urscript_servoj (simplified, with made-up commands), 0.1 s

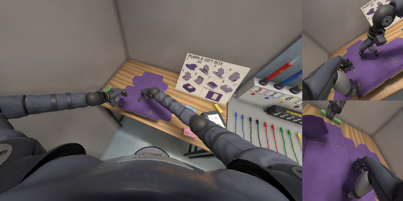R joints 37 0 -59 60 21 -46 17, 560 90 17, 1 0 -100, 81 59 1, 75, tips 15 2 124, 21 92 125, 4 92 125, -12 93 122, -28 94 107. L joints 63 68 -103 115 14 -27 76, 465 233 127, 9 -18 -98, -94 32 -14, 54, tips 15 -12 124, 21 -81 125, 4 -82 125, -12 -82 122, -28 -83 109. Torso joints 827. Base. Head 5 59. Camera 115 5 723, 52 5 -85, 9 -100 0
right: servoj([0.6434, -0.0056, -1.0320, 1.0403, 0.3622, -0.8021, 0.3006])
right: rq_move(55)
right: set_thumb([0.015, 0.002, 0.124])
right: set_index([0.021, 0.092, 0.125])
right: set_middle([0.004, 0.092, 0.125])
right: set_ring([-0.012, 0.093, 0.122])
right: set_little([-0.028, 0.094, 0.107])
left: servoj([1.0910, 1.1950, -1.7971, 2.0125, 0.2360, -0.4690, 1.3287])
left: rq_move(110)
left: set_thumb([0.015, -0.012, 0.124])
left: set_index([0.021, -0.081, 0.125])
left: set_middle([0.004, -0.082, 0.125])
left: set_ring([-0.012, -0.082, 0.122])
left: set_little([-0.028, -0.083, 0.109])
set_torso([0.827])
set_base([0.000, 0.000, 0.0000])
set_head([0.0868, 1.0267])

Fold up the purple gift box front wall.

right: servoj([0.6517, -0.0185, -1.0338, 0.9988, 0.3828, -0.8028, 0.2859])
right: rq_move(46)
right: set_thumb([0.014, 0.002, 0.124])
right: set_middle([0.004, 0.099, 0.126])
left: servoj([1.0601, 1.1596, -1.8094, 2.0214, 0.2202, -0.4854, 1.3136])
left: rq_move(119)
left: set_thumb([0.015, -0.015, 0.124])
left: set_index([0.021, -0.080, 0.125])
left: set_middle([0.004, -0.081, 0.125])
left: set_ring([-0.012, -0.080, 0.122])
left: set_little([-0.028, -0.082, 0.109])
set_base([0.000, 0.000, 0.0003])
